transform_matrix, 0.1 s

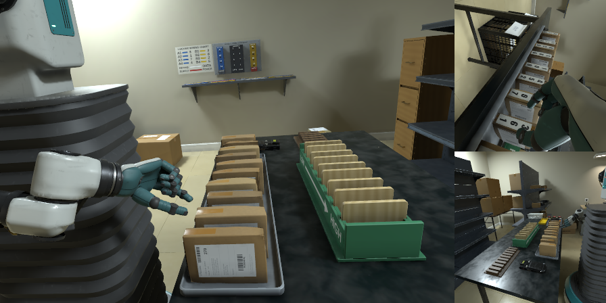R 331 -161 827, 85 1 -53, 0 100 1, 22, tips 15 21 124, 15 72 125, 6 43 75, -10 40 66, -22 39 60. Base. Camera 478 -662 1093, -10 95 -31, 99 7 -9
matrix: -0.533 -0.004 0.846 0.331 0.002 1.000 0.006 -0.161 -0.846 0.005 -0.533 0.827; gripper: 0.022; thumb: 0.015 0.021 0.124; index: 0.015 0.072 0.125; middle: 0.006 0.043 0.075; ring: -0.010 0.040 0.066; little: -0.022 0.039 0.060
base: 0.000 0.000 0.000

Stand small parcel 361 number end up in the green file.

matrix: -0.532 -0.004 0.846 0.334 0.001 1.000 0.006 -0.161 -0.846 0.004 -0.532 0.826; thumb: 0.015 0.022 0.125; index: 0.016 0.073 0.126
